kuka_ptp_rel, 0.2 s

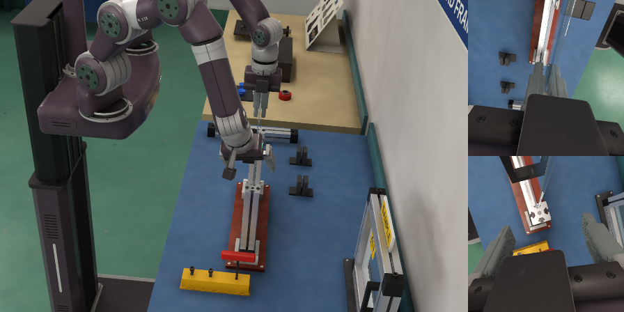R joints 25 27 24 107 -118 -38 14, 433 -231 349, 25 48 -84, 97 -14 21, 94. L joints -32 38 2 92 0 47 -59, 443 -53 405, 0 -1 -100, -100 1 -1, 9. Torso joints 898. Base. Camera 424 -1462 1191, -2 83 -55, 100 7 6

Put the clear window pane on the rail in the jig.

L: PTP_REL {A1 0.10, A2 2.57, A3 1.92, A4 -0.11, A5 0.02, A6 -4.38, A7 -0.11}
L: GRIP(0.4)
